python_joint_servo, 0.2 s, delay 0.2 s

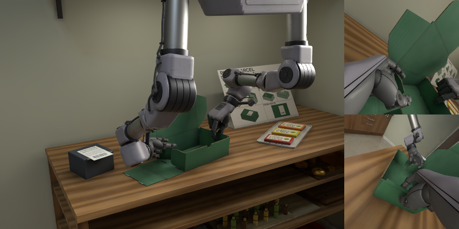R joints -16 -6 102 36 -87 -94, 268 -117 58, 2 8 -100, 1 100 8, 0, tips 14 52 121, 23 71 124, 5 43 59, -12 43 56, -28 40 51. L joints -19 12 79 107 -54 -30, 283 110 72, -2 -97 -22, -100 0 10, 27, tips 15 -17 124, 23 -75 126, 5 -43 74, -11 -40 66, -27 -38 60. Torso joints 611. Base. Camera -748 745 525, 81 -52 -27, -54 -84 -3
right.servo_j([-0.280, -0.110, 1.785, 0.624, -1.511, -1.635])
right.gripper.move(0.000)
right.move_thumb(0.014, 0.052, 0.121)
right.move_index(0.023, 0.071, 0.124)
right.move_middle(0.005, 0.043, 0.059)
right.move_ring(-0.012, 0.043, 0.056)
right.move_little(-0.028, 0.040, 0.051)
left.servo_j([-0.331, 0.205, 1.381, 1.873, -0.935, -0.526])
left.gripper.move(0.027)
left.move_thumb(0.015, -0.017, 0.124)
left.move_index(0.023, -0.075, 0.126)
left.move_middle(0.005, -0.043, 0.074)
left.move_ring(-0.011, -0.040, 0.066)
left.move_little(-0.027, -0.038, 0.060)
torso.move(0.611)
base.move(0.000, 0.000, 0.000)

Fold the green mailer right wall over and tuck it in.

right.servo_j([-0.272, -0.052, 1.756, 0.755, -1.502, -1.625])
right.move_thumb(0.020, 0.078, 0.106)
right.move_index(0.021, 0.040, 0.112)
right.move_middle(0.005, 0.045, 0.064)
right.move_little(-0.028, 0.040, 0.052)
left.servo_j([-0.334, 0.205, 1.387, 1.870, -0.935, -0.522])
left.gripper.move(0.028)
left.move_thumb(0.015, -0.017, 0.125)
left.move_middle(0.005, -0.044, 0.074)
left.move_ring(-0.011, -0.040, 0.067)
